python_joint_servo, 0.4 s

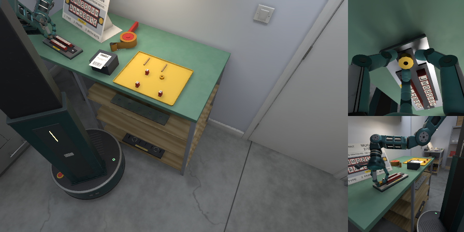R joints 12 29 64 40 -90 95, 551 -29 941, 0 -1 -100, -27 -96 1, 36, tips 0 -27 153, 23 13 152, -22 13 152. Torso joints 836. Base. Camera -836 -337 1836, 52 -22 -82, -33 -94 5
arm.servo_j([0.208, 0.511, 1.126, 0.690, -1.576, 1.658])
arm.gripper.move(0.036)
arm.move_thumb(0.000, -0.027, 0.153)
arm.move_index(0.023, 0.013, 0.152)
arm.move_middle(-0.022, 0.013, 0.152)
torso.move(0.836)
base.move(0.000, 0.000, 0.000)

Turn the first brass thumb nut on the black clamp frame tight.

arm.servo_j([0.169, 0.808, 0.555, 0.498, -1.861, 0.816])
arm.move_index(0.022, 0.013, 0.152)
arm.move_middle(-0.023, 0.014, 0.153)
